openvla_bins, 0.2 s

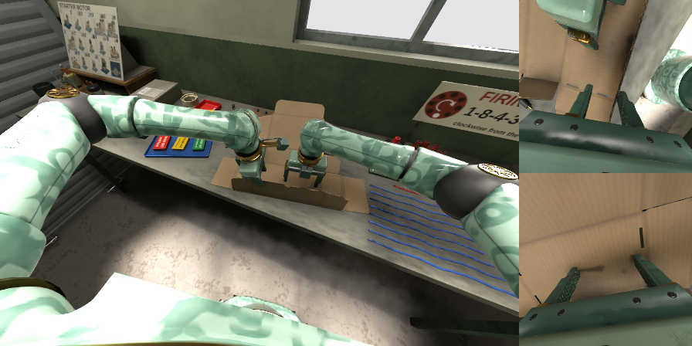R 146 27 611, 1 59 81, 97 18 -14, 96. L 6 9 547, 23 50 83, -17 86 -47, 45. Base. Camera 510, 0 -62 -78

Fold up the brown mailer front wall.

128 128 128 128 128 128 223 120 137 115 126 131 126 103 128 128 128
